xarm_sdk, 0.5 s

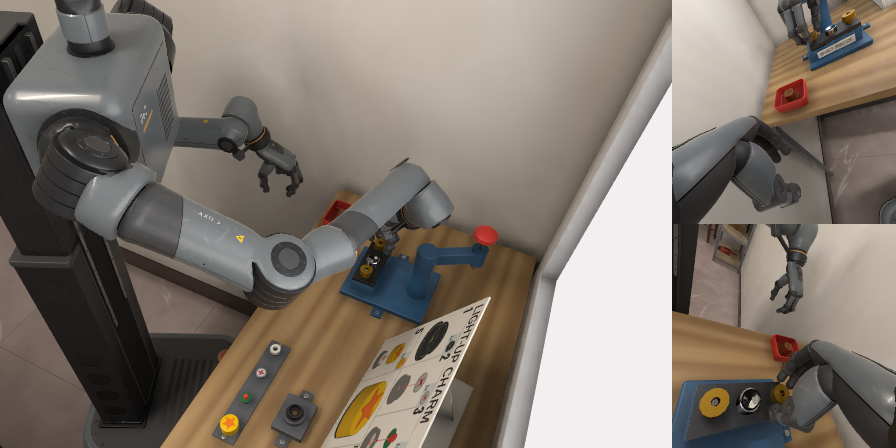R 554 31 80, 1 1 -100, -46 89 0, 32, tips 16 23 124, 26 71 125, 6 71 125, -13 41 66. L 314 237 43, -10 -1 -99, -99 -5 11, 40, tips 17 -18 123, 26 -75 124, 6 -75 125, -13 -40 67. Base. Camera 385 -759 932, 6 70 -71, 100 -2 6
right.set_servo_cartesian([554.3, 31.3, 80.2, 179.9, 0.8, -152.4])
right.set_gripper_position(280)
right.move_thumb(16.3, 22.6, 123.7)
right.move_index(25.7, 70.6, 124.6)
right.move_middle(5.6, 70.8, 124.8)
right.move_ring(-13.1, 40.5, 66.3)
left.set_servo_cartesian([314.3, 237.1, 43.3, 174.0, -0.3, -87.0])
left.set_gripper_position(358)
left.move_thumb(16.6, -18.2, 123.4)
left.move_index(26.1, -75.3, 124.3)
left.move_middle(5.6, -75.0, 124.7)
left.move_ring(-13.1, -40.2, 66.7)
base.move(0.0, 0.0, 0.0)

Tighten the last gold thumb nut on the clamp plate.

right.set_servo_cartesian([553.5, 31.1, 81.1, 179.9, 0.8, -151.9])
right.move_thumb(16.4, 22.0, 123.7)
right.move_index(25.2, 70.0, 124.6)
right.move_middle(5.6, 70.9, 124.8)
right.move_ring(-13.2, 40.5, 66.4)
left.set_servo_cartesian([313.7, 236.5, 43.7, 174.0, -0.3, -87.1])
left.set_gripper_position(360)
left.move_thumb(16.7, -18.1, 123.4)
left.move_index(25.9, -75.0, 124.3)
left.move_ring(-13.2, -40.4, 65.9)
base.move(0.1, 0.0, 0.0)
